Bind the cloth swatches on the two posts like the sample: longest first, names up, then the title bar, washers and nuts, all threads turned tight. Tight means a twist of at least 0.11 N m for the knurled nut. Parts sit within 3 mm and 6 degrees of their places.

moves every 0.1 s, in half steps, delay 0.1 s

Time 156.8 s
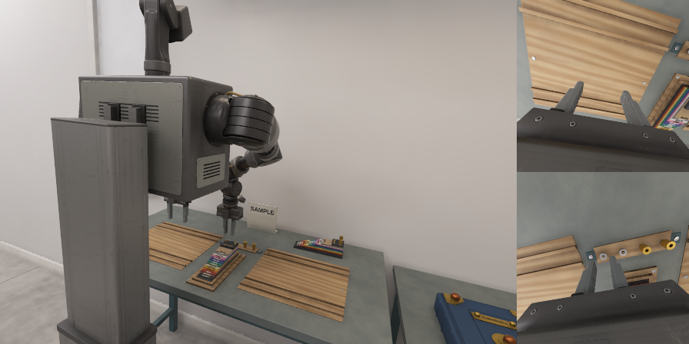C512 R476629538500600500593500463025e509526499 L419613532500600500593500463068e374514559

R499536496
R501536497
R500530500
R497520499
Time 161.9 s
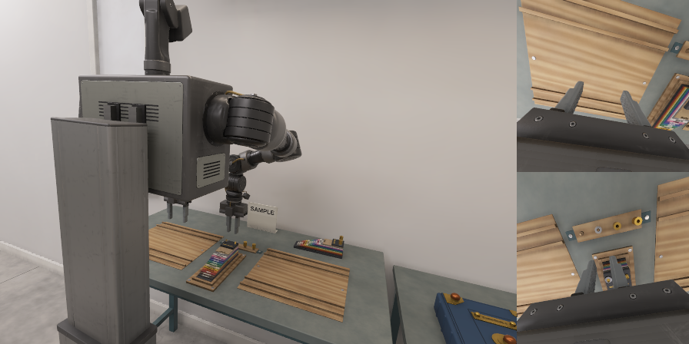C512 R482620525500600500593500463025e526521496 L420613532500600500593500463068e374513559

R515542540
R509526520
hold
hold
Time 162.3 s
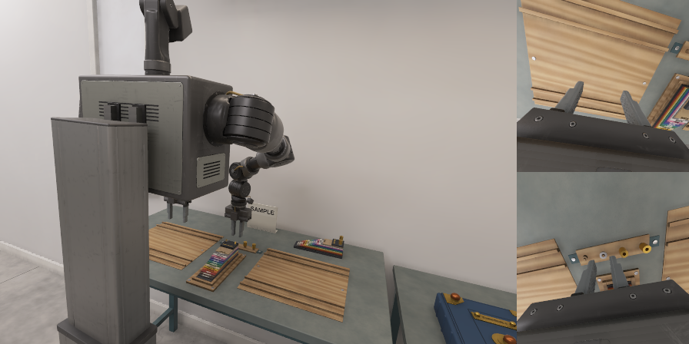C512 R486629534500600500593500463025e520526497 L419613532500600500593500463068e374513559

hold
R499512498
R499524496
R499536496
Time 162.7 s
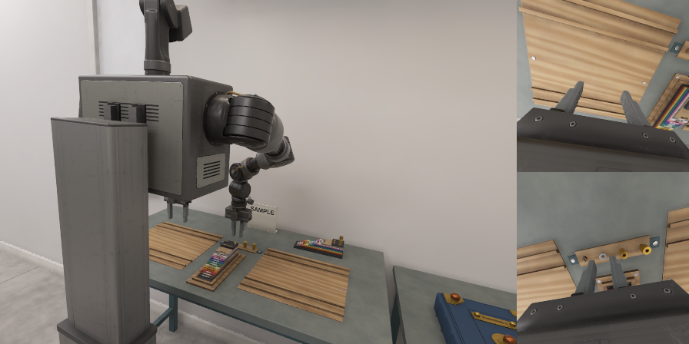C512 R486630534500600500593500463025e520528496 L420613532500600500593500463068e374513559

R499536498
R499530498
R499518498
R500508500
